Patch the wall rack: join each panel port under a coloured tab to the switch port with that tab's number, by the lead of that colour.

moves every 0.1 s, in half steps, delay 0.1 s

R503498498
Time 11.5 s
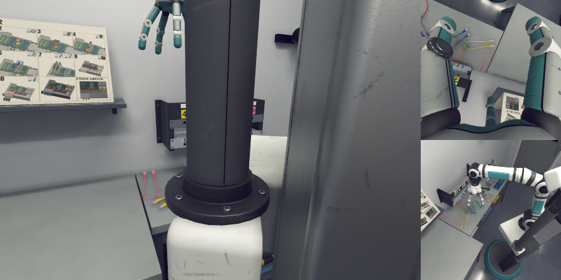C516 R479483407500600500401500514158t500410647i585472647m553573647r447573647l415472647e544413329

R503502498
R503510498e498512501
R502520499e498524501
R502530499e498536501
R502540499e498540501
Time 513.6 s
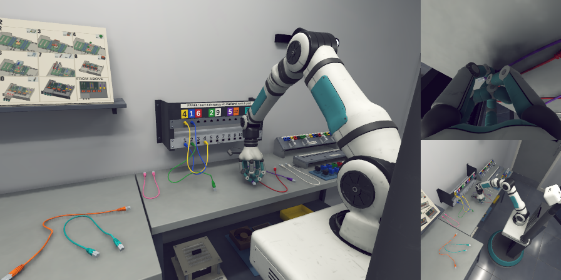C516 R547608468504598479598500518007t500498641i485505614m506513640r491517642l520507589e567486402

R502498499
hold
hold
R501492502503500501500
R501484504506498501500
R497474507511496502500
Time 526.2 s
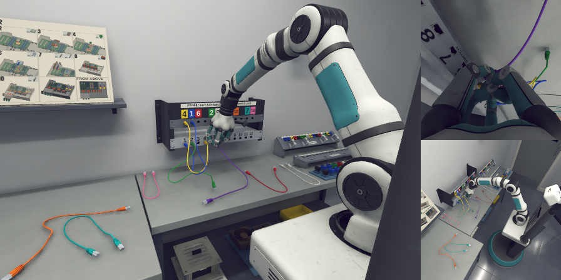C516 R510574488480595522427500431007t500498641i485505614m505513640r491516642l520507589e563476388

hold
hold
hold
hold
hold
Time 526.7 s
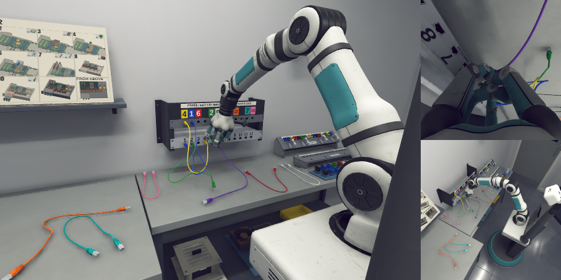C516 R510574488480595522427500431007t500498641i485505614m505513640r491516642l520507589e562476388

hold
hold
hold
hold
hold
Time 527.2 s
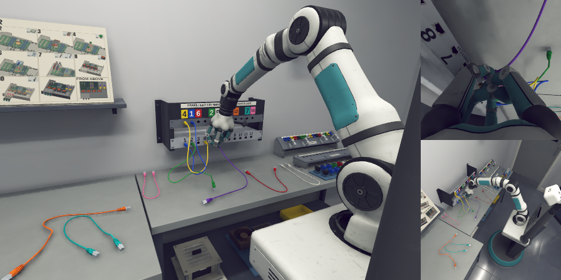C516 R510574488480595522427500431007t500499641i485505614m505513640r491516642l520507589e562476388

hold
hold
hold
hold
hold
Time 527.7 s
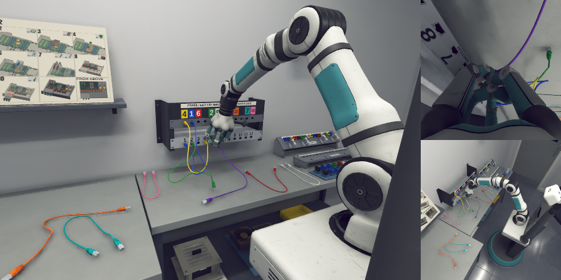C516 R510574488480595522427500431007t500498641i485505614m505513640r491516642l520507589e562476388

hold
hold
hold
hold
hold
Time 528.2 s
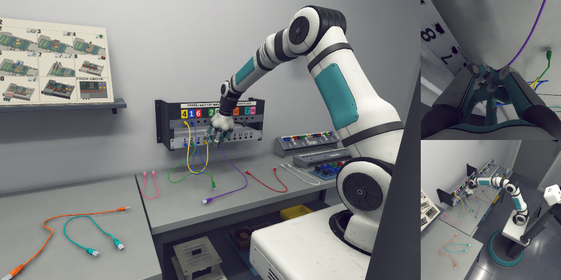C516 R510574488480595522427500431007t500498641i485505614m505513640r491516642l520507589e562476388

hold
hold
hold
hold
hold
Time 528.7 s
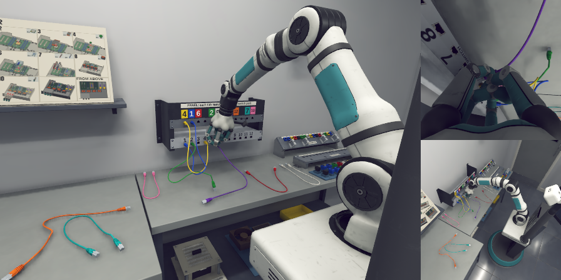C516 R510574488480595522427500431006t500499641i485505614m505513640r491516642l520507589e562476388

hold
R501498502
R499498506500502500500
R498500508
R497500507500502500500
